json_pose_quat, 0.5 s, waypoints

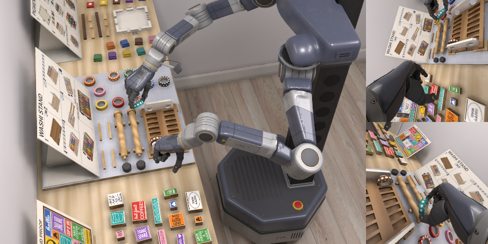R 596 47 111, 23 14 -96, 74 62 26, 25, tips 15 18 124, 15 73 125, 6 43 65, -10 41 58, -22 41 53. L 521 369 161, 22 26 -94, -75 66 0, 34, tips 15 -13 124, 15 -80 126, 6 -44 74, -10 -40 66, -21 -39 60. Base. Camera 567 1299 1476, -7 -64 -77, -99 13 -2
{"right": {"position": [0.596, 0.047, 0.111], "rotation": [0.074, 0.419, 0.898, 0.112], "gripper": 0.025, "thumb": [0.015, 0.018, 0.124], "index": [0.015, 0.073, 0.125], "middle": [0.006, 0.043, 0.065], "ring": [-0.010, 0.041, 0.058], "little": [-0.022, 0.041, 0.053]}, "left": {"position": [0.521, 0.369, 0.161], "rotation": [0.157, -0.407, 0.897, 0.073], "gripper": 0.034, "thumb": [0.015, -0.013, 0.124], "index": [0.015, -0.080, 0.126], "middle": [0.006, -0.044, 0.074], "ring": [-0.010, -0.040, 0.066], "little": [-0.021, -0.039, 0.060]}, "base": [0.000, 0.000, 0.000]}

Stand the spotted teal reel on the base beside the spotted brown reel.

{"right": {"position": [0.550, 0.144, 0.093], "rotation": [-0.132, 0.607, 0.765, 0.169], "gripper": 0.010, "thumb": [0.016, 0.035, 0.121], "index": [0.017, 0.057, 0.122], "middle": [0.006, 0.044, 0.063], "ring": [-0.010, 0.042, 0.056], "little": [-0.022, 0.042, 0.051]}, "left": {"position": [0.521, 0.370, 0.161], "index": [0.015, -0.081, 0.126], "middle": [0.006, -0.043, 0.074]}}
